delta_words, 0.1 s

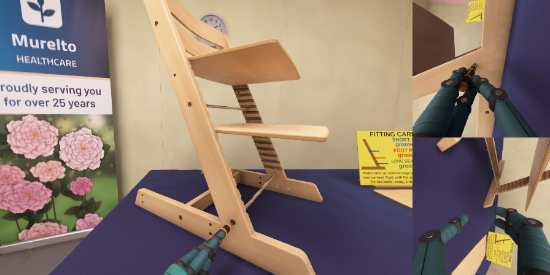R 422 141 247, -17 49 85, -11 -87 48, 46, tips 0 -32 145, 12 31 147, -12 32 146. L 14 290 330, 59 0 81, 1 100 0, 0, tips 0 -10 147, 12 -35 158, -12 -11 156. Base. Head 5 7. Camera 363, 0 13 99, 100 0 0

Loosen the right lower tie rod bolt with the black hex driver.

R down 1 away 1 tipaway 0 open 1t500500500i500500500m500500500 L right 1 away 5 tipnear 1 tipright 1t500464468i500564479m500510498 B500500500 E500500
